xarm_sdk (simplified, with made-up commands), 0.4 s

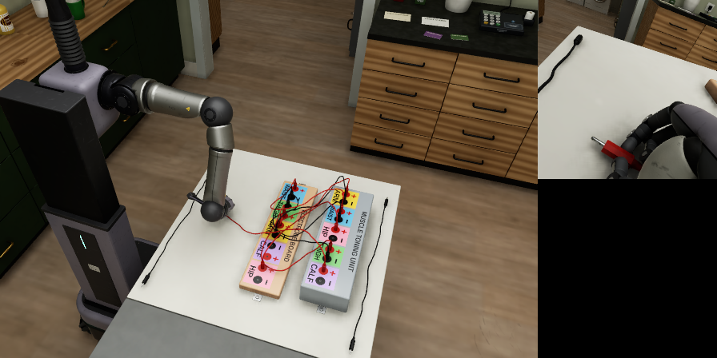R 56 -415 -1, 18 44 -88, 93 -37 0, 0, tips 15 29 90, 15 47 92, 5 37 56, -8 34 50. Base. Camera -892 -941 1185, 68 24 -69, 34 -94 1
arm.set_servo_cartesian([56.5, -415.5, -0.6, 179.9, -28.4, 68.5])
arm.set_gripper_position(4)
arm.move_thumb(14.8, 28.9, 90.0)
arm.move_index(15.4, 47.2, 91.6)
arm.move_middle(5.1, 36.5, 55.6)
arm.move_ring(-8.2, 33.6, 50.0)
base.move(0.0, 0.0, 0.0)

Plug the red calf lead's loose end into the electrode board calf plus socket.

arm.set_servo_cartesian([56.5, -415.1, 7.7, 179.9, -28.4, 68.5])
arm.set_gripper_position(0)
arm.move_thumb(15.7, 39.9, 84.0)
arm.move_index(17.4, 36.2, 84.6)
arm.move_middle(5.1, 36.5, 53.6)
arm.move_ring(-8.2, 34.6, 48.0)
